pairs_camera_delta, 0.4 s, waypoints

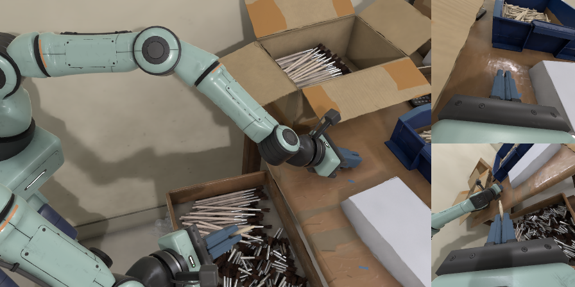R 24 156 740, 69 -25 67, 38 92 -5, 5. L 312 36 992, 83 15 54, 30 69 -66, 4. Camera 1518, 0 -69 -73

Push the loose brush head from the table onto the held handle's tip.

R: position x=-6 y=-8 z=-6 rotation rx=-10.5 ry=+1.1 rz=-15.1 grip=-5 | L: position x=-77 y=+5 z=-54 rotation rx=-1.3 ry=+7.6 rz=+10.7 grip=-4
